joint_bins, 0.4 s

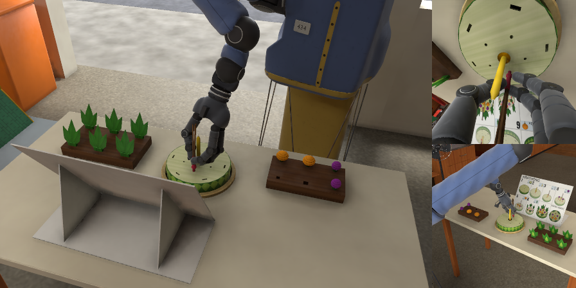R joints 122 20 -127 116 -65 -10 95, 788 -107 891, 44 -16 -88, 11 99 -12, 4, tips 0 -5 175, 15 25 178, -15 16 176. Torso joints 566. Base. Camera 1451 359 1542, -69 -41 -60, -52 85 2

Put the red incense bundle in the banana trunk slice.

124 128 127 127 129 124 128 0 128 128 128 128 128 128 128 128 128 128 128 128 128
